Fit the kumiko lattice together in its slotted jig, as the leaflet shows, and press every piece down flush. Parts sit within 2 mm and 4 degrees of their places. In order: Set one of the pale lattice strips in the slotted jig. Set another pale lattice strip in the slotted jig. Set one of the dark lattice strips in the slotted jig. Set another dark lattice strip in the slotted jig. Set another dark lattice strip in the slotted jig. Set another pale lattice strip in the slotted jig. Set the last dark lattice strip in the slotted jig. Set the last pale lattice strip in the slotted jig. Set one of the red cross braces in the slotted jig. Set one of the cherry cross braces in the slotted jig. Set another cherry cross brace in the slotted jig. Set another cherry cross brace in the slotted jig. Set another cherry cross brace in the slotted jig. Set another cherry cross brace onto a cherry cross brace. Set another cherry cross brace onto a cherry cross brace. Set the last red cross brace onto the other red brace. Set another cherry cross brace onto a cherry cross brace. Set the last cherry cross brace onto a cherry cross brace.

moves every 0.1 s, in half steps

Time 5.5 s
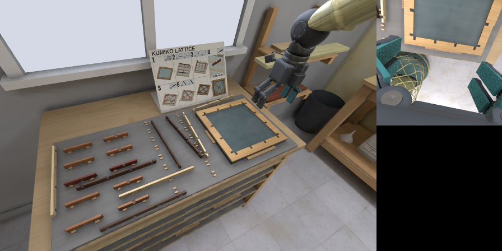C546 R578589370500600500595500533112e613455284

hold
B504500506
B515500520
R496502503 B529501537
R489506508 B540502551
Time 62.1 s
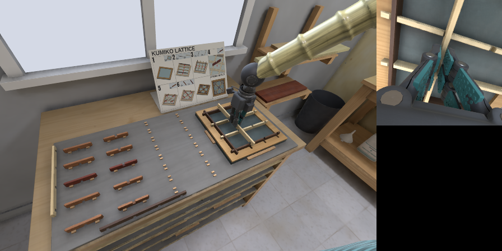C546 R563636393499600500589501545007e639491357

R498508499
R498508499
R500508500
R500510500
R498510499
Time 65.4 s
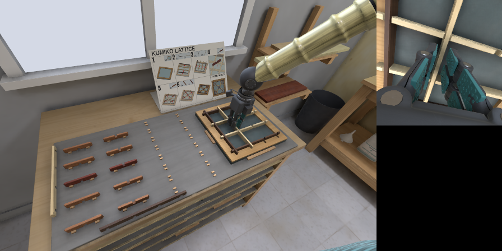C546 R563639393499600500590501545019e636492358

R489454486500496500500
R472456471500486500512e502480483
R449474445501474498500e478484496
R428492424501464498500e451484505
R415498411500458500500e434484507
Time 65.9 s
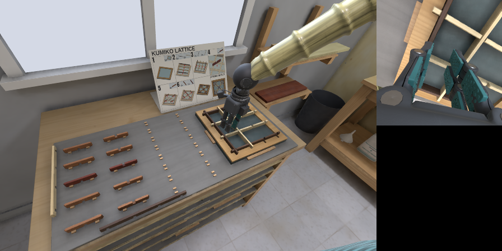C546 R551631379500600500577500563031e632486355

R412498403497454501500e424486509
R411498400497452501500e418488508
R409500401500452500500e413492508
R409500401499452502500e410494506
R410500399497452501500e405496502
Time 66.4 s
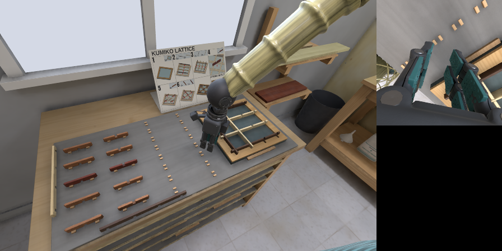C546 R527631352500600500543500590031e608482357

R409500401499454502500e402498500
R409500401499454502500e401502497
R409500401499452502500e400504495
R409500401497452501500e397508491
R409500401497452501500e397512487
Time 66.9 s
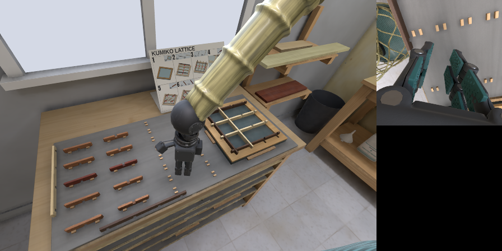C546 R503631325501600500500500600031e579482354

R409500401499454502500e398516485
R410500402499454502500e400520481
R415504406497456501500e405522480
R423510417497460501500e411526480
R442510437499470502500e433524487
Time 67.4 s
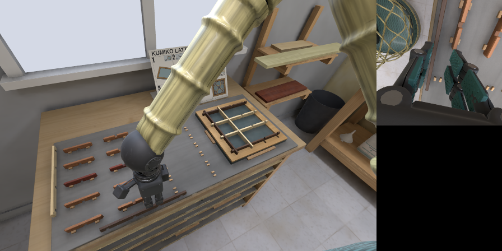C546 R482632301501600500460500592031e552487348

R467508463499482502500e461516494
R486506484
R496502496499498502500
hold
hold
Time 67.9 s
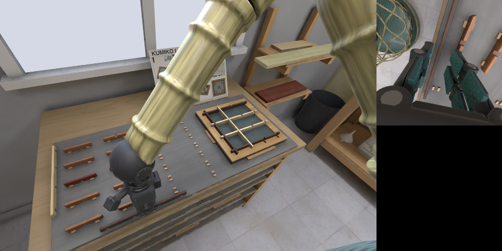C546 R479633298500600500455500589031e546489347

R499512502
R497524501
R498536499
R498540499
R500536500e477520502
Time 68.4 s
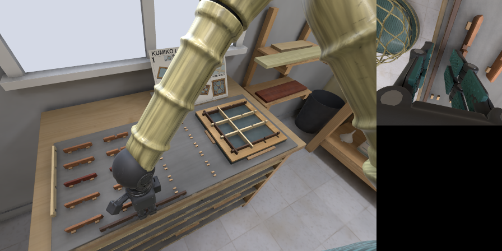C546 R478640298501600500455500590031e541492346

R500528500
R503518499
R500508500
hold
hold
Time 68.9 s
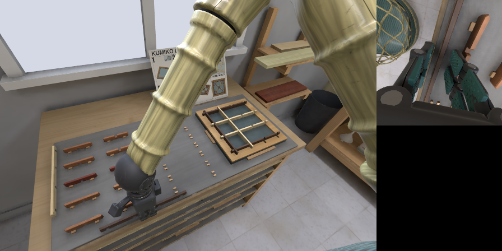C546 R479645298500600500455500590031e538494346

R500500500500500500470
hold
hold
hold
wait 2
R501490498
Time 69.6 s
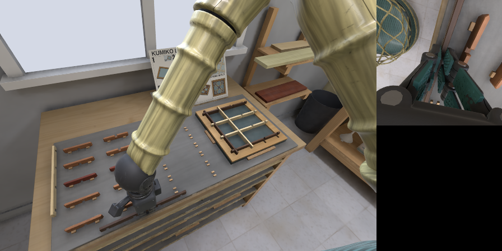C546 R478645298500600500455500589007e538494346

R500476500
R502450501
R506430505500502500500e557470511
R523432521500508500500
R543450539498516499500
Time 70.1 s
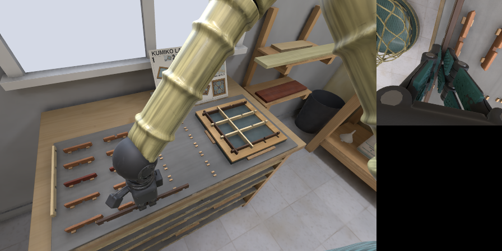C546 R481632300500600501458500591007e549487347

R565472562498524499500
R583490575500530500500e598482527
R590498583500534500500e605488528
R593500587501536498500e606488521
R595500588501536498500e608490516
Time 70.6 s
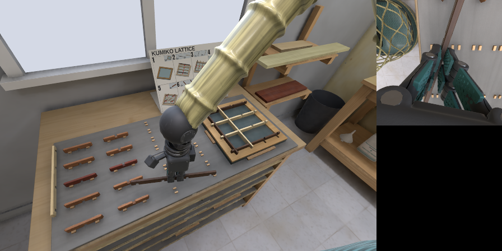C546 R502628320499600499485501599007e577482354

R595500588501536498500e610494512
R595500588501534498500e612498509
R595500588502534496500e612502504
R595502588502536496500e612506500
R595500588501536498500e610508495
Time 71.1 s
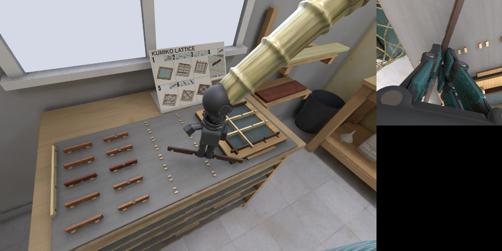C546 R525628341500600499514501599007e610483357

R595500588501536498500e610508490
R595500588504534497500e603512486
R595500588504534497500e600516483
R595500588501536498500e595516480
R595500588501536498500e587516478
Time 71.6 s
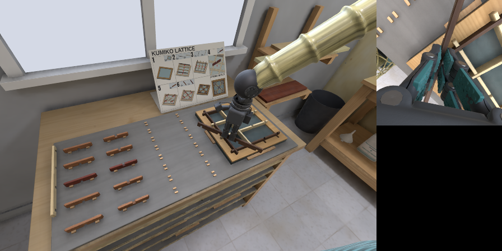C546 R550628365499600499545501589007e640488354

R594500589502536496500e578518478
R594500589502536496500e572518478
R595498588502536496500e565518477
R595498588502534496500e557518479
R595500588502534496500e549518482
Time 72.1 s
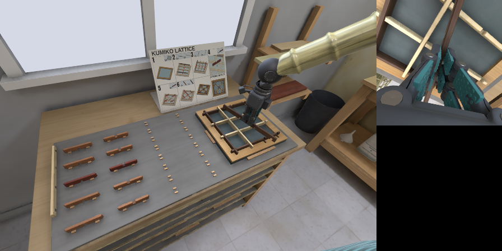C546 R578628391499600499574501567007e661495348

R593502587501534498500e540518487
R587506581501534498500e531518491
R566514564502526496500e518518500
R545524545502518496500e505516507
R524520523e496508509
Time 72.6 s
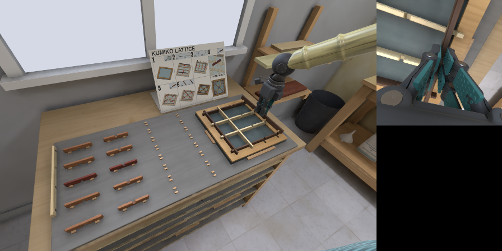C546 R598632409500600499589501546007e669501347

R509512509
hold
hold
hold
hold
R500502500500502500500
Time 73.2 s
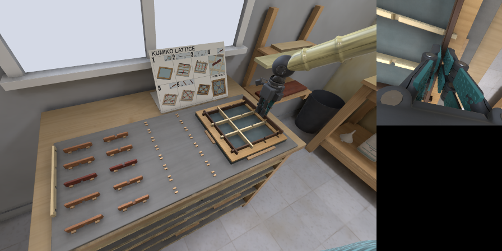C546 R599633411500600499589500545007e669501347

R498506499
R497508501499500502500
R497508501
R500508500
R501508498
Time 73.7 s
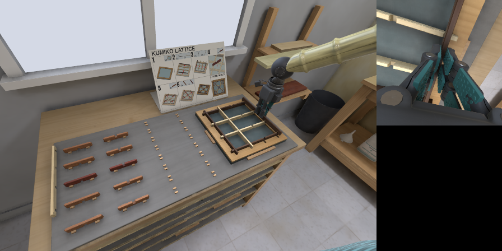C546 R599636411500600499590501544007e668503349

R498508499
R498508499
R498508499
R499510497
R501510498
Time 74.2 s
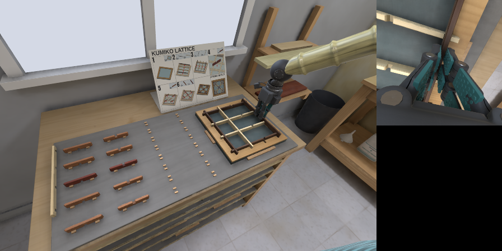C546 R599638411499600499590501544007e668504350

R500508500
R498508499
R498508499e503506504
R498508499e503508504
R501510498500500500500e500506504
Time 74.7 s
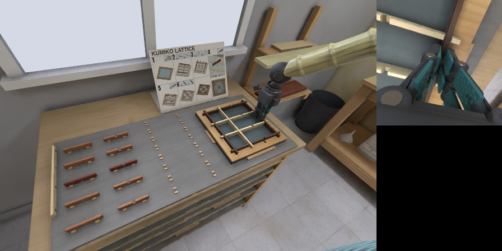C546 R599641411499600499590501544007e667505351

R501512498e497506505
R500500500
hold
hold
R498500499
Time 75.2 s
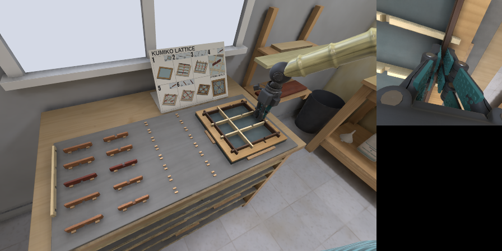C546 R599640411499600499590501545007e668505351

hold
hold
hold
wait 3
R500500500500500500511
hold
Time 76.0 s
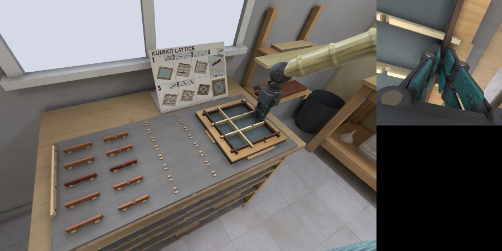C546 R599641411499600499590501544016e667504351

hold
R498498499
R498496499
R499488497
R497476496
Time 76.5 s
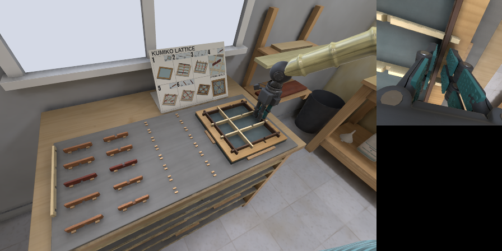C546 R599639411499600499590501544019e668504350

R489460495
R476454490500500500512e496478487
R446466478e475478501
R419484464e449474517
R397496455e426472528
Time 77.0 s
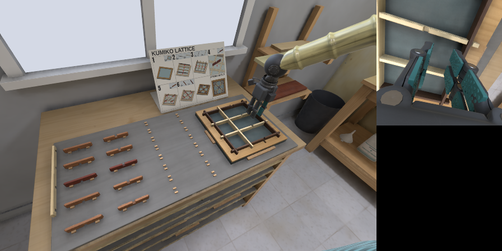C546 R586631405499600500590501544031e662497349

R384500451e411472531
R379500446500500500500e403474530
R379498446e400474526
R378498448e399476523
R378498448e395480522
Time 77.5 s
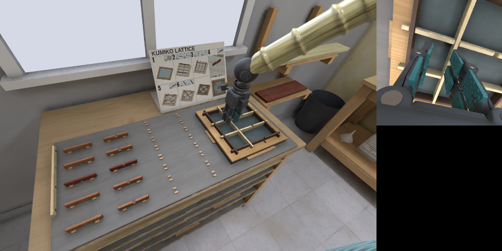C546 R553631391500600500590500544031e634489357

R378498448e394484516
R380498449e392486511
R380500449e391490508
R378498448e391492504
R378498448e393496500
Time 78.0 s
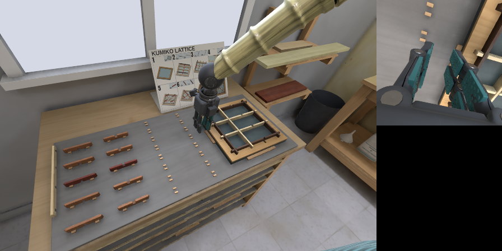C546 R521631377501600500590500544031e603485359

R378498448e393500496
R378500448e394504492
R377498450e396506488
R377498450e398510485
R380498449e401512484
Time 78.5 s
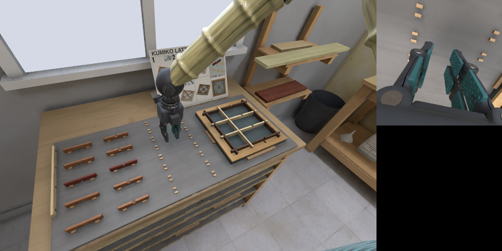C546 R489631363501600499590500544031e574486356

R380500449e402516480
R377500450e404518477
R378500448e405522475
R380498449e409524472
R380498449e411528471
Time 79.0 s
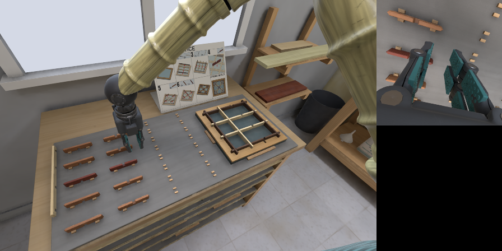C546 R459631350501600499590500544031e547491350

R380500449e412534470
R379498451e412534465
R380500449e414538462
R380500449e415542460
R380500449502498501500e417546456
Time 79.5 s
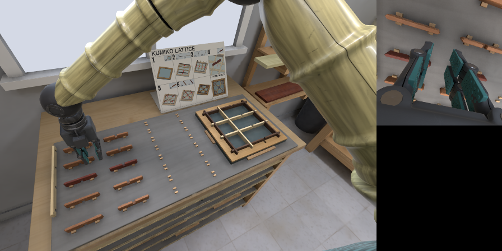C546 R424631334501600499590500544031e523502340

R380498449e418550454
R385502449e421552452
R397506455e429552454
R415512464e442550460
R445510479e463536475
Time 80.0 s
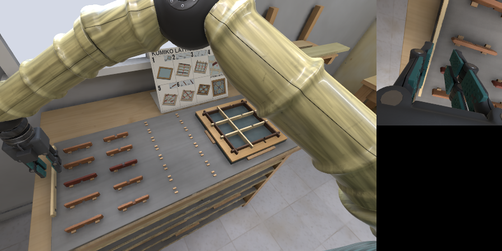C546 R397633322501600499589499545031e503516328

R473506491
R492502498
hold
hold
hold
hold
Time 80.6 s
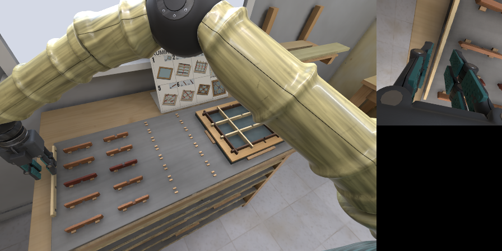C546 R395634321501600500589500545031e500519326

R501500503
hold
hold
hold
R503510499500500500493
R503522499
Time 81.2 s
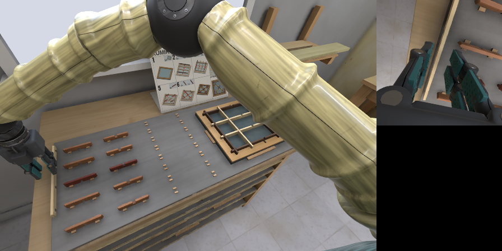C546 R395634322500600500589500545031e500519326

R501536498
R500540500e495532515
R500538500e500536522
R502530501e500528518
R501516498e500516509
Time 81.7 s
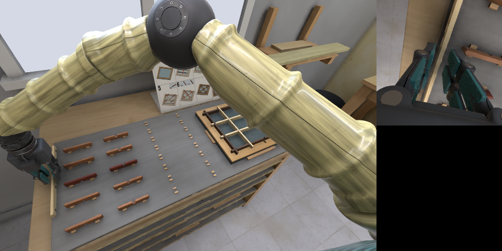C546 R395644322501600499589500545024e499527329

R501506498
R500502500
R501500503500502500476
R500500500
hold
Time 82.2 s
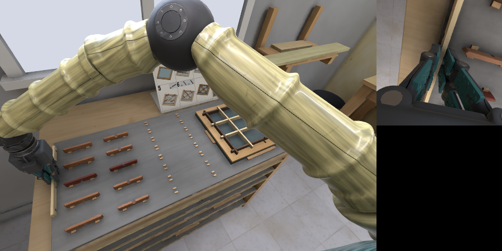C546 R395645322500600499590500544008e499527330

hold
hold
hold
R500488500
R502474501
R504446502
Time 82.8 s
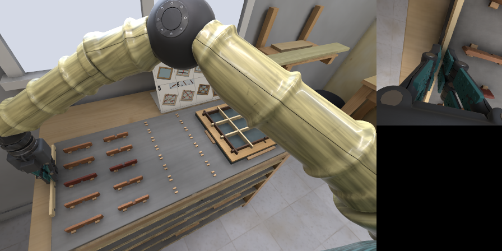C546 R395642322500600500590500544007e500526329

R509426504e524456505
R531430513
R560452523
R589474537e570442544
R611490546e581448554
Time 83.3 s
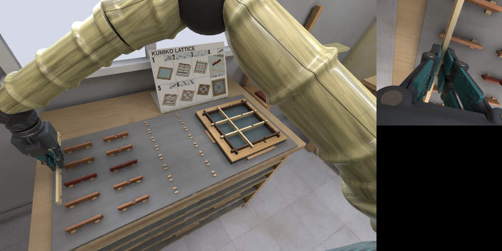C546 R407628327500600500590500544007e512511335

R622498552e588450553
R623500553e589454549
R623500553e591458546
R623502553e593460542
R625502554e594464540
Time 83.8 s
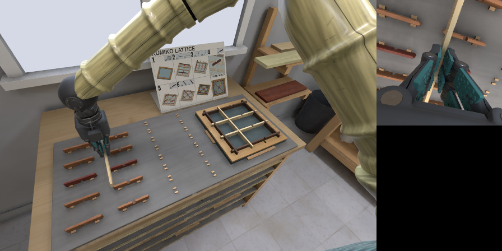C546 R440628341500600500590500545007e536498348

R624500551e596468537
R624500551e598472533
R623500553e601476530
R623500553e603480527
R623500553e605482523
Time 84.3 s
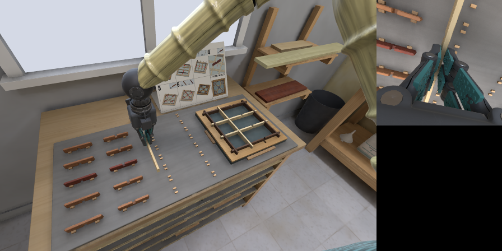C546 R470628354500600500590501545007e564490357

R623500553e606486521
R624502551e609490519
R626502552e611494515
R625500554e614496510
R623500553e615500506
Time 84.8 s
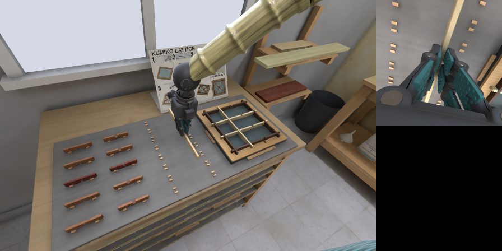C546 R503628368499600500590501545007e595488361

R623502553e615504502
R623500553e615508497
R623500553e618512492
R623500553e618516487
R624500551e616520482
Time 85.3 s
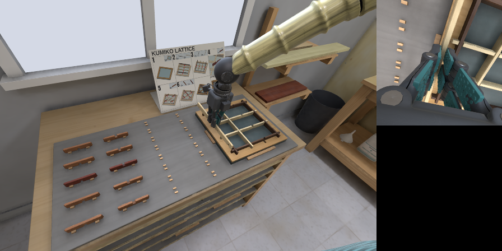C546 R540628384499600500590501545007e628491360

R625500554e614522477
R623502553e611526475
R622502552e604528471
R615506548e593530470
R592516539e566528479
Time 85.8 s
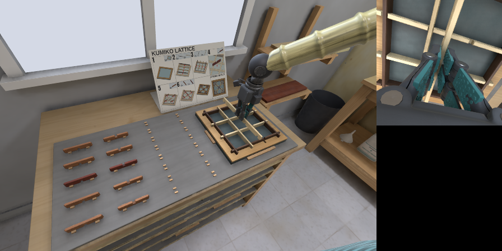C546 R572629398499600500590501545007e659500353

R566524529e538522492
R535522515
R512514508
R504506502
hold
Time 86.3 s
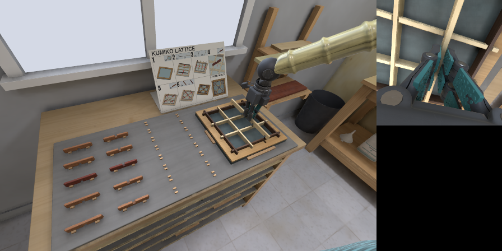C546 R581633402500600500590500544007e664503352

hold
hold
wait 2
R498498499
R496498498
hold
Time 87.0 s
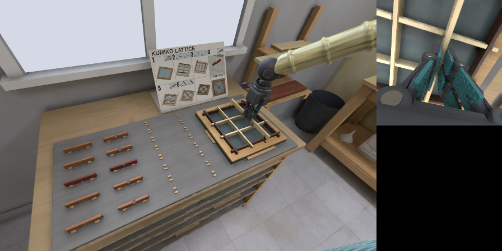C546 R581633402500600500590500544007e663503352

hold
hold
R500502500
R500506500
R498508499
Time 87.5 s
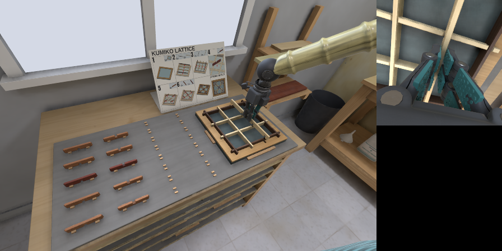C546 R581634402500600500590500544007e663503353

R499510497
R499510497
R498508499499500502500
R500508500
R500508500
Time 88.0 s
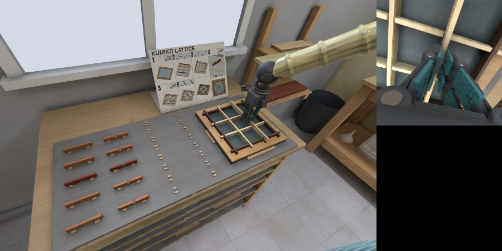C546 R581637402499600499590501544007e663504354

R499508497
R499508497
R499510497
R500510500e499508506
R500510500e499510506
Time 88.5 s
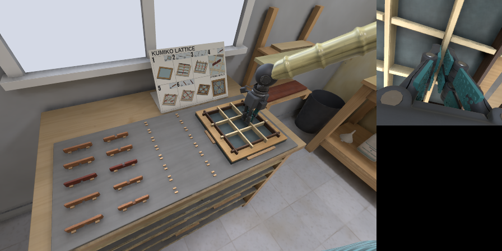C546 R581640402500600499590501544007e662505355

R498510499e498506504
R498508499e496504504
R498510499e497506505
R501512498
R500500500
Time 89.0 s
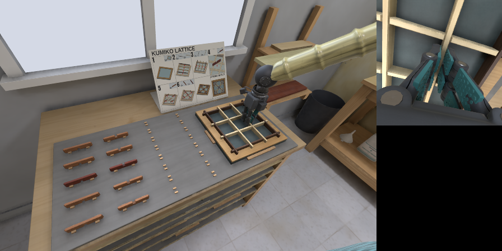C546 R581640402499600500590501544007e661506356

hold
hold
hold
hold
hold
R499500497500500500511
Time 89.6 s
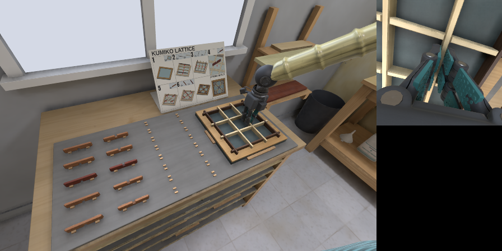C546 R581640402499600500590501544007e661506356

hold
hold
hold
R500496500
R500488500
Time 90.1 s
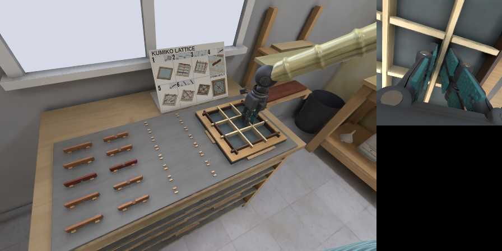C546 R581641402499600500590501544019e662506356

R496476498
R486460493500504500500
R470452485500510500512e485470490
R439466470501520498500e453464505
R410486457501530498500e415458518
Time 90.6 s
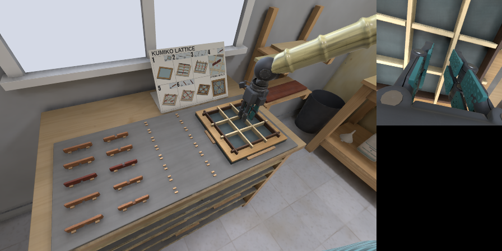C546 R574631398499600500593500537031e657499354

R388498446500536500500e386454523
R379498442499540502500e371452521
R377498438499542502500e365454515
R377498438499542502500e362460507
R377498438499542502500e360464499
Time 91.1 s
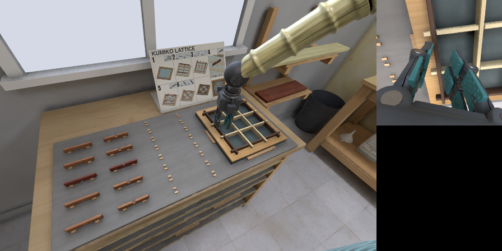C546 R543631383500600500600500501031e622486358

R377498438499542502500e361470491
R377498438501542503500e360476484
R376500440501542503500e364480477
R376498440499542502500e365484471
R376498440499542502500e370490464
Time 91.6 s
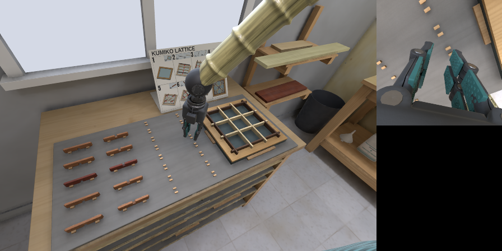C546 R510631366501600500593499462030e583479352

R376498440499542502500e376492458
R378500439499542502500e380498454
R376498440501542503500e386502450
R376498440501542503500e390506447
R376498440499542502500e394510445
